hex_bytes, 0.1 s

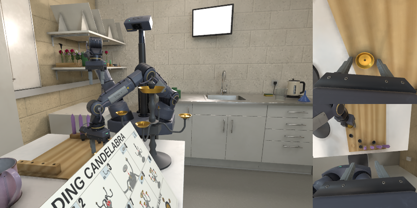R -349 87 1069, -1 99 -12, -99 1 16, 60. L -280 407 824, 1 100 0, -87 1 49, 73. Base. Camera 1330, 0 20 98, 100 1 0

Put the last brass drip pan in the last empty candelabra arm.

8008008008008008007517FD806809800800800560800800800
